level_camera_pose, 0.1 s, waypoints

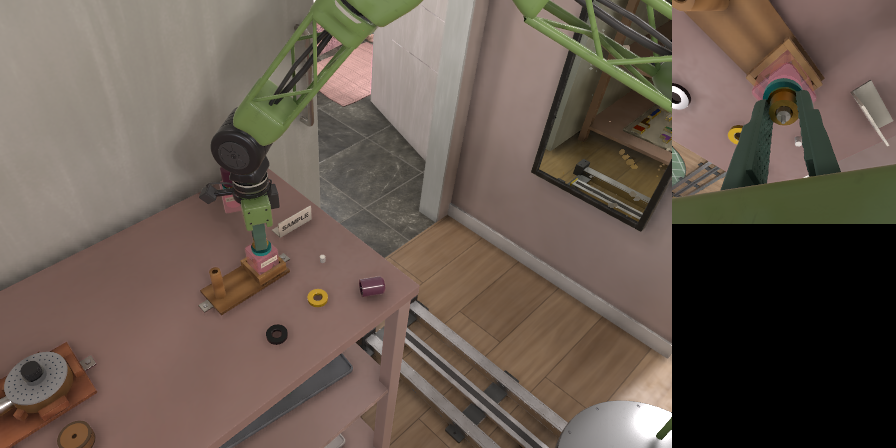R -153 756 736, 1 100 -1, -28 1 96, 24. Base. Camera 1689, 0 69 72, 100 0 0
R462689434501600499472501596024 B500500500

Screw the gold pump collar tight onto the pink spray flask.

R462689434500600500508500600000
